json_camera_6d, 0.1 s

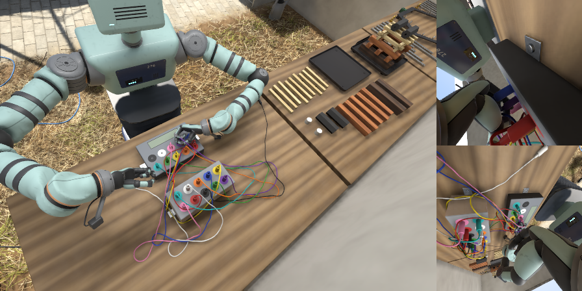R -170 89 558, 97 4 24, -21 -32 92, 10, tips 14 23 90, 15 56 91, 6 36 62. L -159 -4 780, -61 79 -10, 79 59 -18, 0, tips 7 -39 88, 16 -42 91, 6 -38 52. Base. Camera 1584, 14 -46 -88
{"right": {"position": [-0.170, 0.089, 0.558], "rotation": [-0.114, 0.947, 0.300, -0.211, -0.318, 0.924], "gripper": 0.010, "thumb": [0.014, 0.023, 0.090], "index": [0.015, 0.056, 0.091], "middle": [0.006, 0.036, 0.062]}, "left": {"position": [-0.159, -0.004, 0.780], "rotation": [0.088, 0.190, 0.978, 0.788, 0.587, -0.185], "gripper": 0.000, "thumb": [0.007, -0.039, 0.088], "index": [0.016, -0.042, 0.091], "middle": [0.006, -0.038, 0.052]}, "base": [0.000, 0.000, 0.000]}

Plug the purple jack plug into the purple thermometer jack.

{"right": {"position": [-0.170, 0.089, 0.558], "rotation": [-0.114, 0.947, 0.299, -0.211, -0.317, 0.925], "gripper": 0.011, "thumb": [0.014, 0.023, 0.090], "index": [0.014, 0.056, 0.091], "middle": [0.006, 0.036, 0.062]}, "left": {"position": [-0.156, -0.009, 0.778], "rotation": [0.086, 0.187, 0.979, 0.787, 0.590, -0.182], "gripper": 0.011, "thumb": [0.016, -0.022, 0.091], "index": [0.015, -0.057, 0.091], "middle": [0.005, -0.037, 0.063]}, "base": [0.000, 0.000, 0.000]}
